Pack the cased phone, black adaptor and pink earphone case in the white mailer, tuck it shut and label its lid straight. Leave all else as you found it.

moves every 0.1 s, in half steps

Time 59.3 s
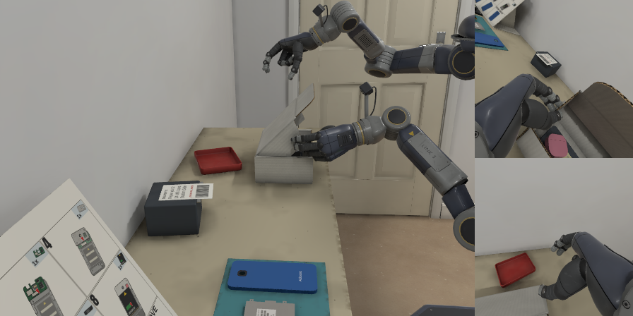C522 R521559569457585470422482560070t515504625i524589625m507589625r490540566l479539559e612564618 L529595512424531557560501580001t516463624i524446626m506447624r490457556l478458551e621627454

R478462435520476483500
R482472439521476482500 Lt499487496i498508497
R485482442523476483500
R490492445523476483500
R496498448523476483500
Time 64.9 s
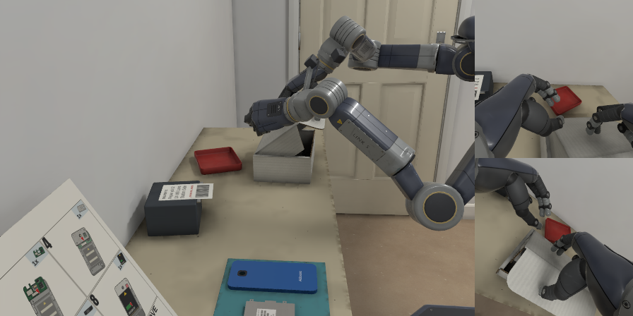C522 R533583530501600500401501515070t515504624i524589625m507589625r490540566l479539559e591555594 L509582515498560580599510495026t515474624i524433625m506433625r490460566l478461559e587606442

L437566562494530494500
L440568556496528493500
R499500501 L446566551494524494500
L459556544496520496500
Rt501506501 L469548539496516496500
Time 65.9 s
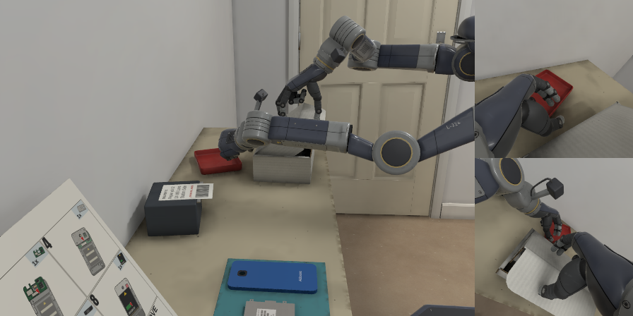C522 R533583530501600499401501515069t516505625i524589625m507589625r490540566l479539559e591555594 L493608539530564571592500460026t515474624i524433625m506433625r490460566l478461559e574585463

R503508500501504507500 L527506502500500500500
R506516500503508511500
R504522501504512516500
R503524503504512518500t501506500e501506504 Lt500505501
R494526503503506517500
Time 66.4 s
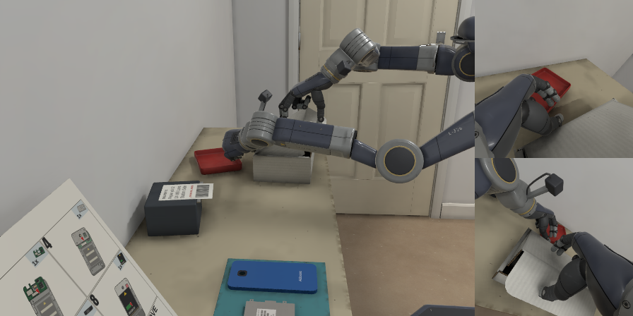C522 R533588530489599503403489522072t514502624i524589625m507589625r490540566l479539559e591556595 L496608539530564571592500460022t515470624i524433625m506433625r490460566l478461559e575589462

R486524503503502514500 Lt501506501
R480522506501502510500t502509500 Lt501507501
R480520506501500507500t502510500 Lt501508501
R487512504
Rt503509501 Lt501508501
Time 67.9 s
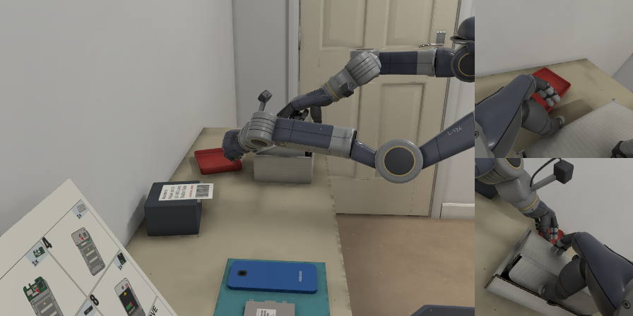C522 R531597531476597505405475521069t516505625i524589625m507589625r490540566l479539559e593562597 L496608539531564571592500460027t515475624i524433625m506433625r490460566l478461559e575589462

R508522497500498500500
R504514499499500487500e497498494
R503514500494502475500t501505500 Lt501506501
R503516500493500467500t500503500i500498500m499499501
R503516500493500467500t499504500i500497501m499496501r500500499l500500499 Lt500504501
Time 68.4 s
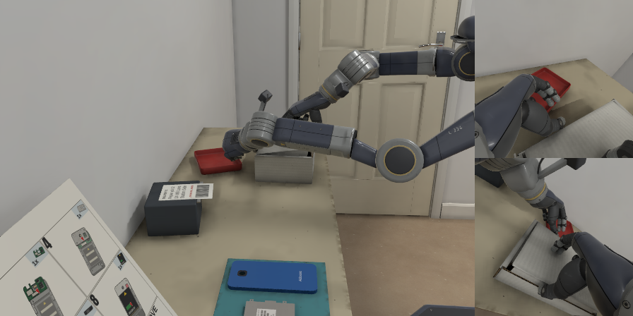C522 R533601530492600502402492521070t516505625i524589625m506592625r490540566l479539559e593563597 L496608539531564571592500460029t515477625i524433625m506433625r490460566l478461559e575589462

R503512500493500470500t499507500i500495500m500495500r500500497l500500497
R503512500494500475500t499506500i500496500m500495500 Lt500502500
R504508499496500479500t499496500i500502500m500500501r500500501l500500501 Lt500498499
Ri500503500m500501501l500500502
Ri500503500 Lt500498499
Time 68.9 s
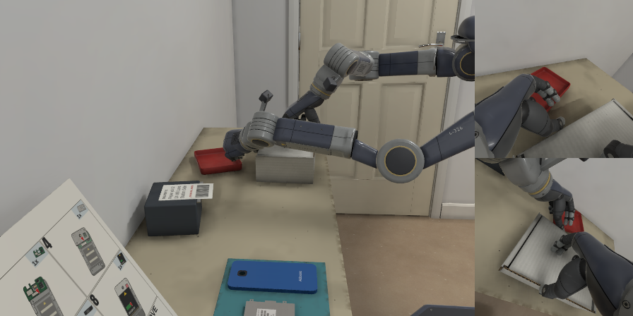C522 R533601530508600498403508521069t515506625i524589625m506590625r490540566l478540559e591563594 L497608539530564571592500460028t515476625i524433625m506433625r490460566l478461559e576590462

R503512500l500500501 Lt500498500
Lt500498500
R503510500t501501499i500497500m500496501 L499496499t500501500i500498500m500498500
R503492500t501509499i500488500m500488500e497488497 L482480482t500501500
R503472500t500511500m500488501 L465460462499500501500
R500454500t500512500i500488500m500488500 L468440442496496504500
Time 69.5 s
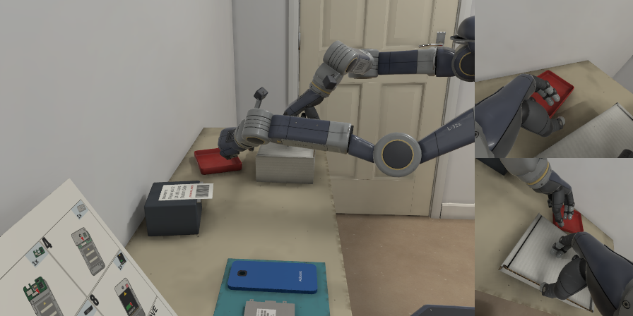C522 R533599530509600498403509521053t515512624i524579625m506581625r490540566l478539559e591561594 L492605535530564570592500460030t515476624i524431625m506431625r490460566l478461559e573584462

R503452500499498499500t500511500m500489500 L483432432493492510500e489482458
R503462508500494500500t500509500i500495500m500495500 L497438438487488515500e502506445
R499472518500488500500t500502500i500496500m500495500 L507448451483482520500
R496480530499482501500t500503500 L514456463483480523500
R494486537499478504500t500504499i500497499m500496499 L519460470482480524500
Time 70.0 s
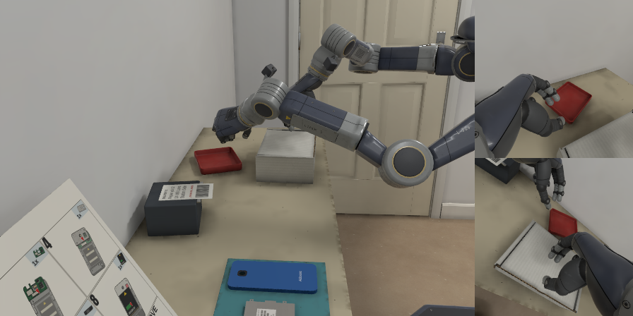C522 R533590533510600498402510514033t515522624i524571625m506571625r490540566l478539559e593558597 L490591521513574565595509471030t515476624i524431625m506431625r490460566l478461559e574587448

R494490540499476504500t500501500i500499500m500499500 L521468470482480524500
R496490541500476503500t500504500i500498500m500498500e525506534 L523472469482480524500
R496490541500476503500t500499500i500500501m500501500e527502535 L523478466483480525500
R493492541499474504500m500501500 L524486465483480525500
R493492541500474503500i500501500 L527496462483478525500
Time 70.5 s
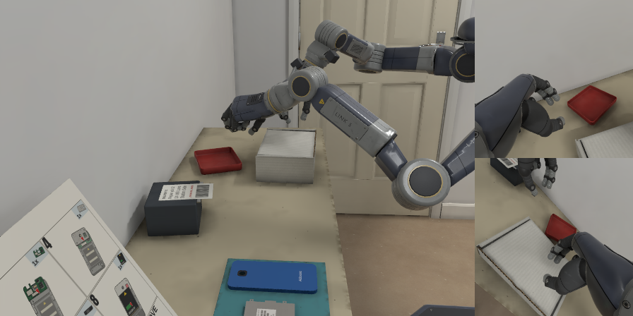C522 R531588545506600500401506489029t515525624i524569626m506569625r490540566l478539559e600560607 L494584510479584549595530488030t515476624i524431625m506431625r490460566l478461559e579594439

R493488541500474503500 L528494461484478527500
R494492542499474504500 L528504458486480525500
R496492541499476504500 L524510453486482528500
R494492540500476503500 L517516449486482528500e550542482
R493490541500474503500 L510518445486482528500e554542483
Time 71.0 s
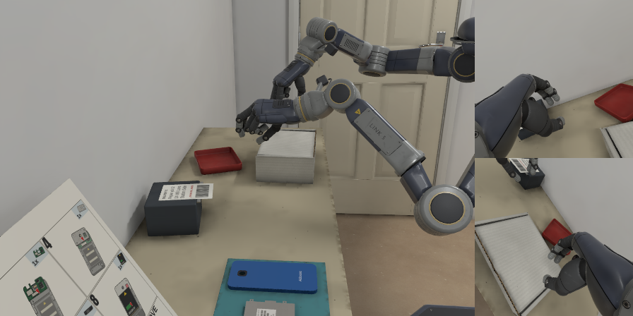C522 R528585557504600500406504465030t515524624i524569625m506569625r490540566l478539559e606563613 L499585497449581531585553500030t515476624i524431625m506431625r490460566l478461559e589605433

R494490540500474503500 L503522441484482530500
R494492540499474501500 L496526436486484531500
R494492540497476503500 L489526435486486531500
R496492538499476504500 L483530432486486531500
R497492534500478503500 L476534431486486531500
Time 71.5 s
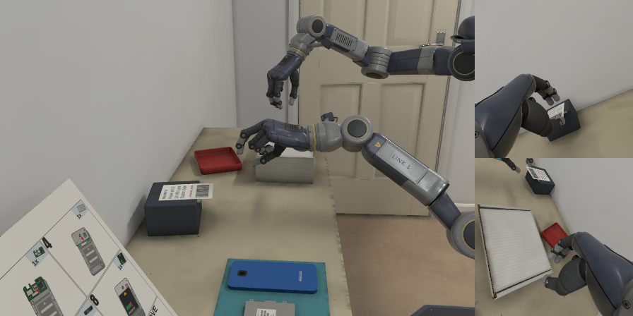C522 R526583568501600500417500444030t515524624i524569625m506569625r490540566l478539559e608565615 L496591479425565511566575503030t515476624i524431625m506431625r490460566l478461559e606618432

R496492527500482503500 L468538433486486531500
R499496516501490501500 L459540447489488525500e523518526
L453538467493494516500e498506524
R501498499500500500500 L468522481496496507500
R501498499
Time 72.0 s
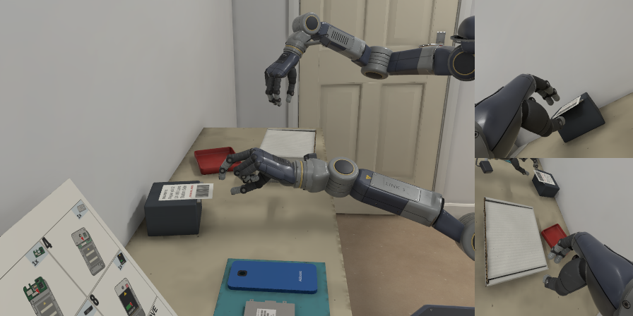C522 R525582572500600500422500437030t515524624i524569625m506569625r490540566l478539559e608565615 L486601467414550499550586500030t515476624i524431625m506431625r490460566l478461559e612623438

hold
hold
hold
hold
hold
R503500500 L501498501
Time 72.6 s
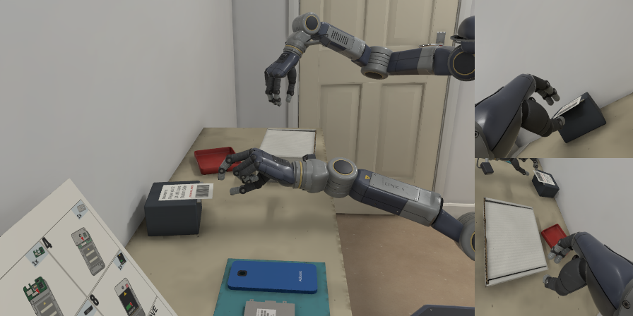C522 R525582572500600500422500437030t515524624i524569625m506569625r490540566l478539559e608565615 L486600467414550499550586501030t515476624i524431625m506431625r490460566l478461559e612623439

hold
L503498500
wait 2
L476510498
L452520500
L449520500
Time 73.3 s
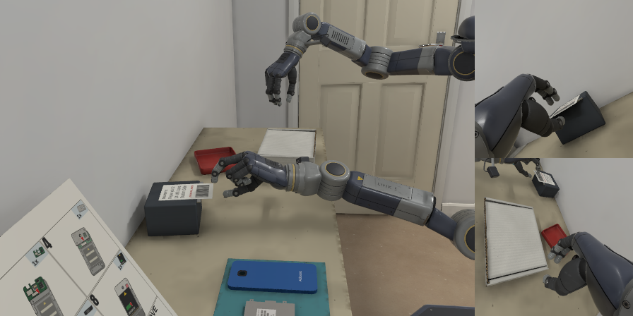C522 R525582572500600500422500437030t515524624i524569625m506569625r490540566l478539559e608565615 L482602467414550499550586501030t515476624i524431625m506431625r490460566l478461559e608621440

L459512498
L479504498
hold
hold
hold
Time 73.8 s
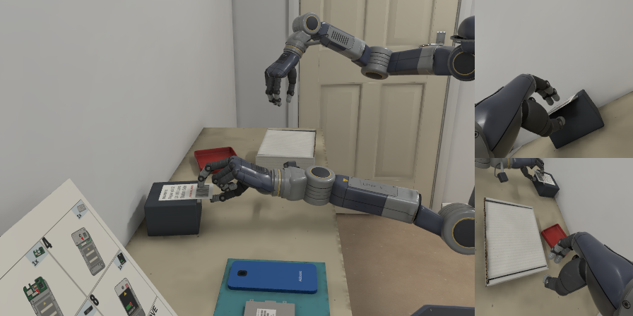C522 R525582572500600500422500437030t515524624i524569625m506569625r490540566l478539559e608565615 L474605467414550499550586501030t515476624i524431625m506431625r490460566l478461559e604620442

Lt500495500i500503500m500504500
Li500504500m500505500
Lt500495500m500505500
Lt500495500i500504500m500505500
Lt500496500i500504500m500505500
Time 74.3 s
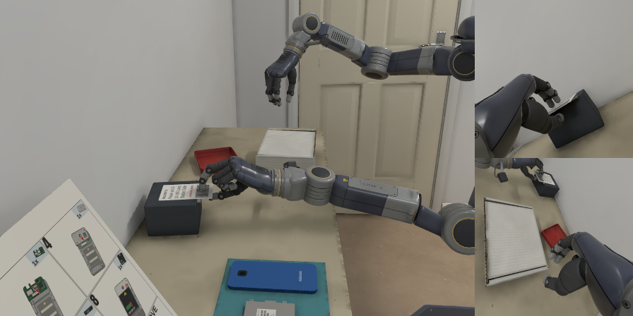C522 R525582572500600500422500437030t515524624i524569625m506569625r490540566l478539559e608565615 L474605467414550499550586501017t515469624i524436625m506438625r490460566l478461559e604620442

Lt500496500i500504500m500505500
Lt500496500i500504500m500505500
Lt500496500i500504500m500505500
Lt500495500i500504500m500505500
Lt500495500i500504500m500505500
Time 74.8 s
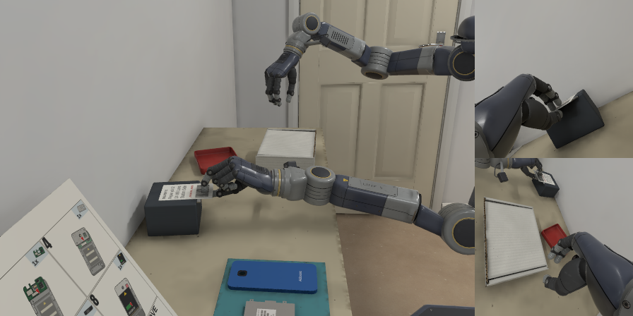C522 R525582572500600500422500437030t515524624i524569625m506569625r490540566l478539559e608565615 L474605467414550499550587501004t515463625i524442625m506444626r490460566l478461559e604620442

Lt500495500i500504500m500500499
Lt500494499i500504500m500500499
L504494499t500499499i500505500
L517468497t500495498i499502499m500505499
L533436499t500489496i498505497m499508497r500499498l501500498
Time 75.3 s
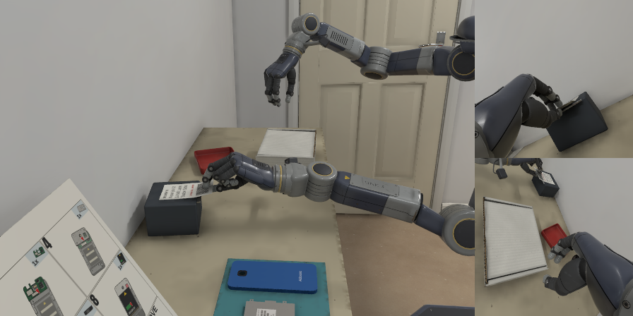C522 R524583572500600500422500437030t515524624i524569625m506569625r490540566l478539559e608565615 L476600467414550499550586501000t515459624i524446625m507446625r490460566l478461559e604619441

L545410500t501483493i498507496m499509496r500500497
L541400502r500500497l501500497e482476456
L537404511500502500500t502485494r500500497e475472460
L538410524500504500500r500500497l500500498e473472473
L545414537501506501500r500500497l500500498e475474486
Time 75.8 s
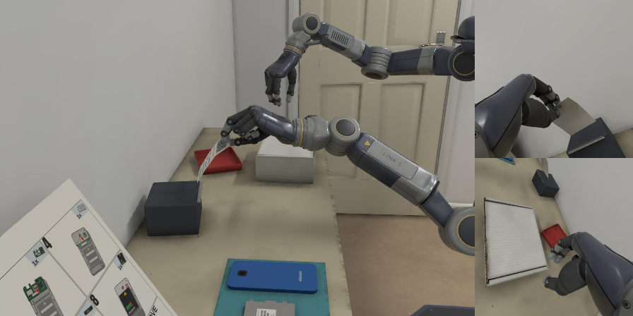C522 R525582572500600500422500437030t515524624i524569625m506569625r490540566l478539559e608565615 L487575470413550501550587500000t515457623i523446624m506447625r490460561l479461555e600614431

L551418545500506503500r500500497l500499498e472476494
L555424553500506503500t501486495l500499498e469478503
L558432561501506501500r500499498l500499498e467476513
L556446571500508500500
L555462578499508499500
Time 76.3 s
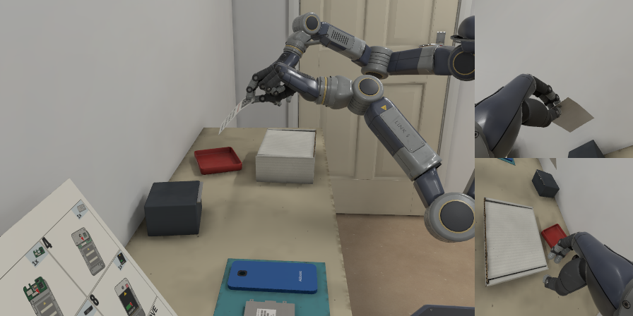C522 R525582572500600500422500437030t515524624i524569625m506569625r490540566l478539559e608565615 L500558485413549506549587497000t515457624i524446625m506447625r491459558l479459553e593608433

L552478587500506497500r499499498l500499499
L550492591500504497500e473488549
L549506592500504497500e480492548
L550518591500506497500m499508496r500498499l500500499e488498551
R501498499 L549528589500506497500e497506551
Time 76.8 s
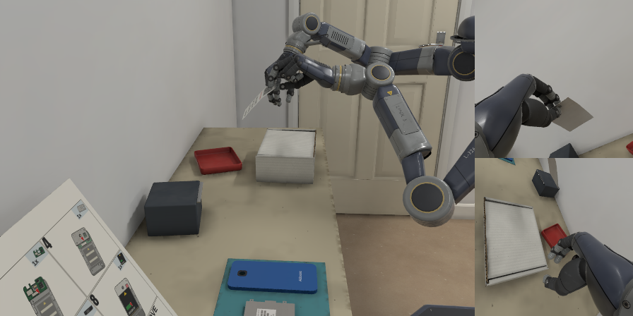C522 R525582572500600500422500437030t515524624i524569625m506569625r490540566l478539559e608565615 L514558511415551510551586494000t515457624i524446625m506447625r490458556l478458551e587606446

L548534585500506497500e504510547
L549542581500506500500e513514541
L551550577500506503500e518518535
L548556571500506503500e521520530
L542560562500506503500e523520523
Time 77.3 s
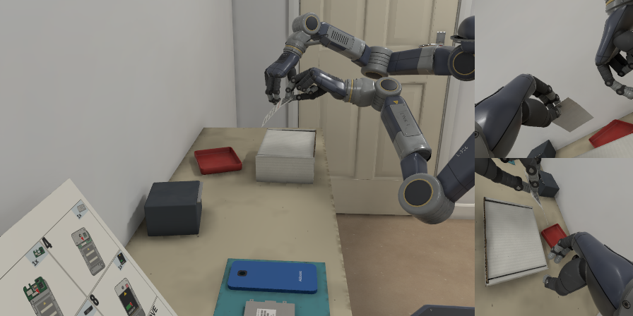C522 R525582572500600500422500437030t515524624i524569625m506569625r490540566l478539559e608565615 L528572535415551515550586491000t515457624i524446625m505447625r490457556l478459551e590610457

L531560545e523520511
L520552526500502500500
L511530511500502500500
hold
L501500499
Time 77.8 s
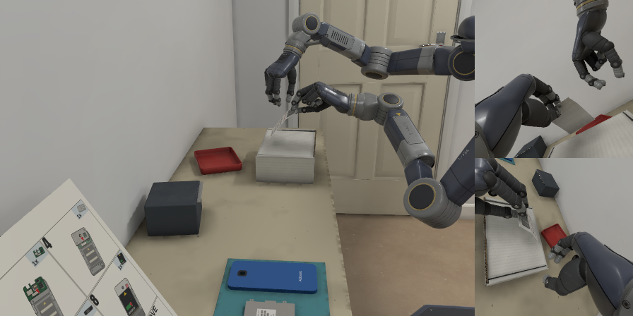C522 R525582572500600500422500437030t515524624i524569625m506569625r490540566l478539559e608565615 L532581541415550516549587490000t515457624i524446624m505447625r490457556l478459551e595614459

hold
R501500496 L500500497
R497502483499496499500 L493504499497500500500
R492506466497494497500 L487512501493500501500
R489508460494492497500e479498482 L486516500492500503500
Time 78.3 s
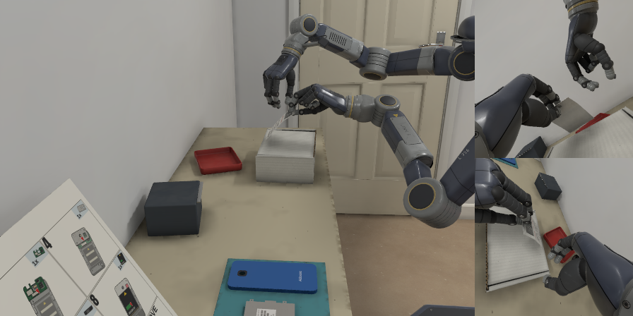C522 R523584567501600498424500435030t515524624i524569625m506569625r490540566l478539559e606565613 L530583541415550515549586487000t515457624i524446625m505447625r490457556l478459551e594614458

R489510460494492497500 L490520499494500503500
R490508462494492497500 L499520499t500487495i498507497m500508495
R492510460494492497500 L510520499
R490510462494492497500 L516520496
R490512462494492497500 L517518494
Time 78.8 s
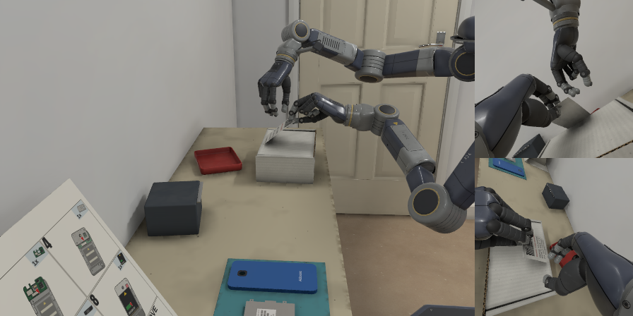C522 R520587557505600493430498429030t515524624i524569625m506569625r490540566l478539559e601566607 L530589541414550514548587486000t515457624i523446624m506447624r490457556l478459551e597616457

R490514462494492497500 L517518494
R489514463494492497500 L516520496
R490516465494492497500 L514522494
R493520467494492497500 L513522496499500499500
R493526470496494499500 L511522497
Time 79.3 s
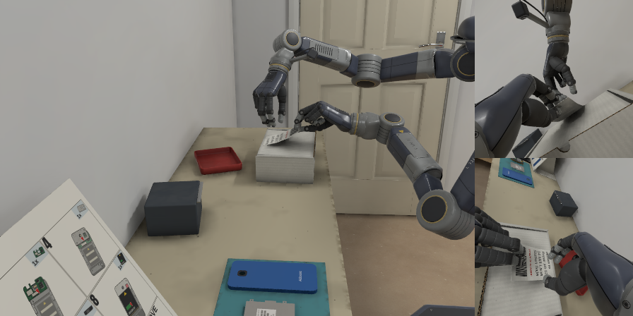C522 R518591549509599488435497424030t515524624i524569625m506569625r490540566l478539559e596569600 L534594540414550514548586485000t515457624i523446624m506447624r490457556l478459551e601619455

R493530473499496499500e492508483 L511522497e509504492
R496530479 L510522496
R497526483 L508516497
R500518489499500501500 L504510499
hold
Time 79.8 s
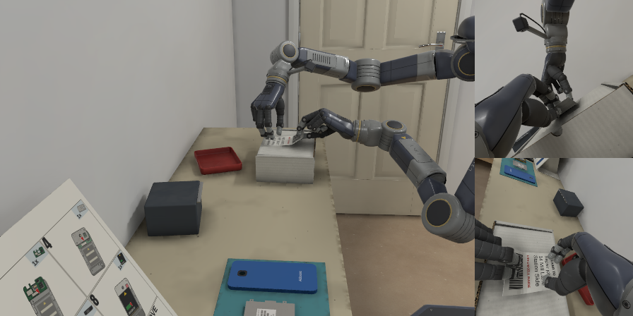C522 R516599543509599487436496423030t515524624i524569625m506569625r490540566l478539559e595572597 L535600540415550514548586485000t515457624i523446624m506447624r490457556l478459551e604620454

R503498500500500500500
hold
Lt500490496i499505498m500506497
R501506499 Lt500497499i500502499m500502499
R501514499 Lt500501500i500499500m500499500
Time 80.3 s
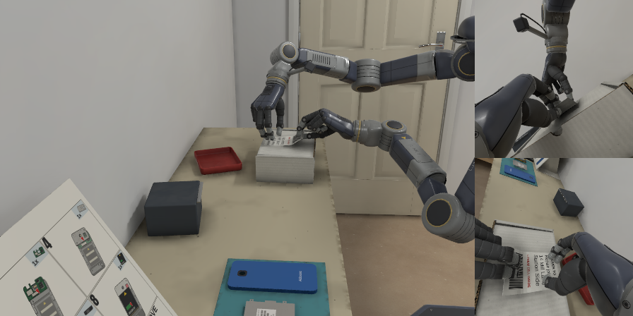C522 R516600543510599487436496423030t515524624i524569625m506569625r490540566l478539559e595572597 L535600540415550514548586485000t515458624i523446624m506447625r490457556l478459551e604620454

R504516499 Lt500502500i500498500m500498500
R504516499 L501496499t500503500i500497500m500497500
L501494499t500504500i500496500m500496500
R501510499t500500501 L501494499t500516500i500487500m500488500r500502504l501501504
Rt500502500i500498500m500499500 L501492499t500518500i501490501m500489501l500501503
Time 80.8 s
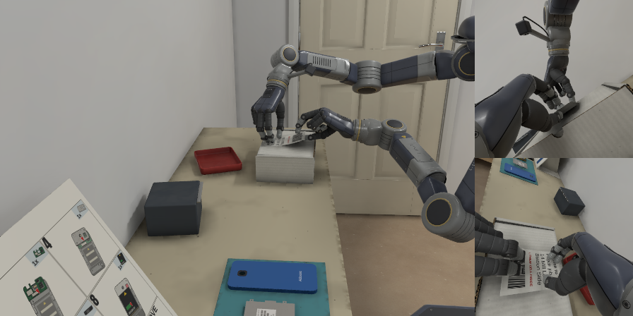C522 R516601543509599487436496423030t515524624i524569625m506569625r490540566l478539559e595573597 L535599540415550514548586485010t515465624i523439624m506440624r490457557l478459552e603620454

Rt501506499i500496499m500497499r500500498l501500498 L501490499t500516500m500492501r500502507l501502505
Rt500507498r500500497 Lt499510499r500500504l500501503
Rt500506499m500498500r500500497l501500497 Li500499500r500500504l500500503
Rt500501500i500501500r500500497 Lm500499500l500500503
Rm500502502r500500497l500500498 Lt499503500r500500502l501500502
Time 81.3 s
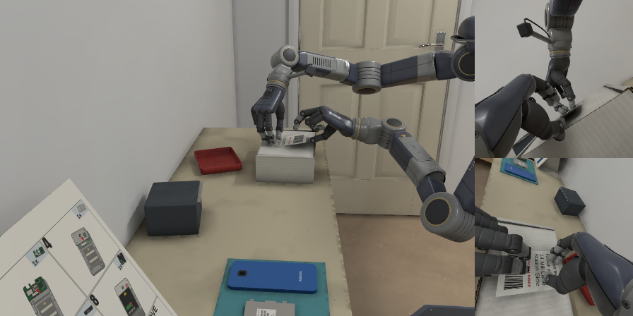C522 R516602543509599487437496423020t516530623i524566624m506565623r490540562l479540556e595573597 L535598540414550514548586485031t516479623i524432625m506432625r490459564l478460558e603620454

Rt499498501r500501498l500501498 Lr500500502
Rt499497501i500501501m500503502l500501499 Lt499501501l501500501
Ri500501501r500501501l500500501 L507500499r500501501
Rt499496501i500501500r500500502l500499502 L525498494t499500501
Rr500500502 L547496490t499500501
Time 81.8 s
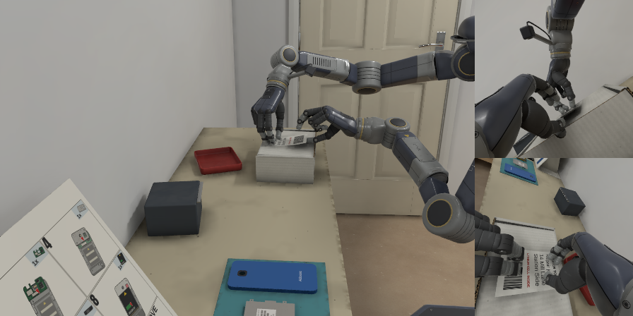C522 R516602543509599487437496423022t516529623i524568625m506565624r490541562l479540556e595573597 L539598539415550514548586485032t515479624i524432625m506432625r490460566l479461559e604621454

Ri500501500m500504502r500500502l500500502 L564498485t500498501
L568504483t500496500
Rt499496501 L559518486501500493500e537518489
Rr500500501 L544536490503500486500e534514492
Rl501499501 L520552494503500483500e531512492
